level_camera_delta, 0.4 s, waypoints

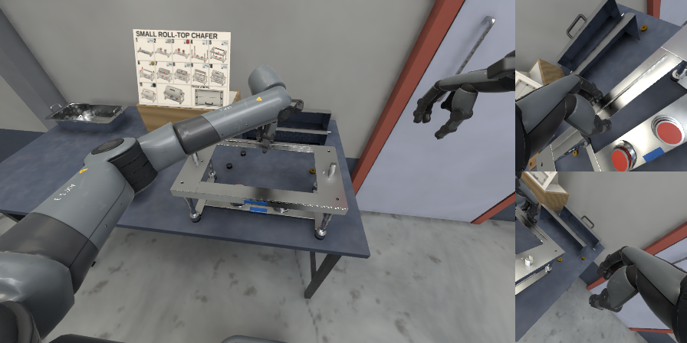R 385 245 388, 0 100 1, -6 -1 100, 44, tips 17 17 123, 26 77 125, 6 77 125, -13 40 67. L 28 419 531, -13 95 -28, -16 -30 -94, 35, tips 17 -24 124, 26 -76 124, 6 -76 125, -15 -74 121. Base. Camera 602, 0 71 70, 100 0 0

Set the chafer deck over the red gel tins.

R501501500500500501500t500500500i500500500m500500500r500500500 L498492500496501501486t503470490i499518497m500510498r500502500 B500500500
